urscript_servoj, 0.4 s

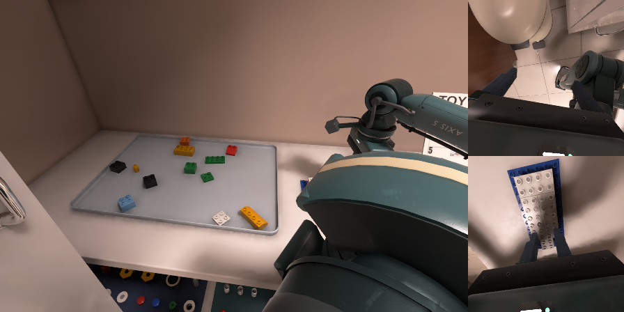R joints 94 136 -88 118 -91 96 -53, 117 -573 848, -1 -1 -100, 57 -82 0, 31. L joints -46 15 -3 125 1 -80 -160, 133 283 528, 0 13 -99, 13 -98 -13, 110. Torso joints 265. Base. Head -50 36. Camera 86 -67 1209, 52 -62 -58, -77 -64 0
servoj([1.6380, 2.3701, -1.5314, 2.0544, -1.5866, 1.6794, -0.9213]) # right
rq_move(184) # right
servoj([-0.7979, 0.2537, -0.0451, 2.1792, 0.0163, -1.3926, -2.8008]) # left
rq_move(0) # left
set_torso([0.265])
set_base([0.000, 0.000, 0.0000])
set_head([-0.8716, 0.6235])

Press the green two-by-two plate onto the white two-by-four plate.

servoj([1.6397, 2.1237, -1.5393, 2.1205, -1.5629, 1.6758, -0.7425]) # right
servoj([-0.7981, 0.2537, -0.0446, 2.1813, 0.0170, -1.3940, -2.8011]) # left
set_head([-0.8701, 0.6241])
